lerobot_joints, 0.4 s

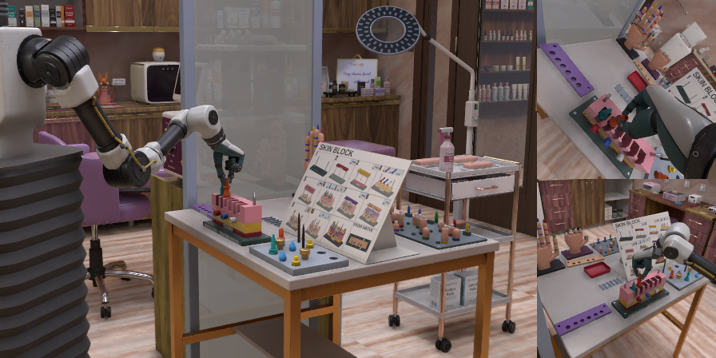R joints 27 8 88 -2 -79 15, 573 -314 162, 0 0 -100, 96 -29 0, 2, tips 15 35 125, 16 59 125, 6 45 64, -10 42 58, -22 41 52. Torso joints 438. Base. Camera -1363 -1357 588, 89 41 -19, 42 -91 0
{"j1.pos": 26.7, "j2.pos": 8.1, "j3.pos": 87.6, "j4.pos": -2.3, "j5.pos": -78.6, "j6.pos": 15.4, "grip.pos": 2, "thumb_x.pos": 15.4, "thumb_y.pos": 35.5, "thumb_z.pos": 124.5, "index_x.pos": 15.7, "index_y.pos": 59.1, "index_z.pos": 125.4, "middle_x.pos": 6.5, "middle_y.pos": 44.9, "middle_z.pos": 64.4, "ring_x.pos": -9.6, "ring_y.pos": 41.8, "ring_z.pos": 57.5, "little_x.pos": -21.6, "little_y.pos": 41.0, "little_z.pos": 52.0, "t1.pos": 438.0, "forward.pos": 0.0, "left.pos": 0.0, "turn_left.pos": 0.0}

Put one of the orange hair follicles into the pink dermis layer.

{"j1.pos": 25.2, "j2.pos": 7.8, "j3.pos": 84.3, "j4.pos": -2.8, "j5.pos": -73.7, "j6.pos": 15.9, "grip.pos": 0, "thumb_x.pos": 16.6, "thumb_y.pos": 42.4, "thumb_z.pos": 122.5, "index_x.pos": 16.6, "index_y.pos": 52.2, "index_z.pos": 123.2, "middle_x.pos": 6.4, "middle_y.pos": 44.4, "middle_z.pos": 64.5, "ring_x.pos": -9.7, "ring_y.pos": 42.0, "ring_z.pos": 57.4, "little_x.pos": -21.3, "little_y.pos": 41.1, "little_z.pos": 51.8, "t1.pos": 438.0, "forward.pos": 0.1, "left.pos": -0.1, "turn_left.pos": 0.0}
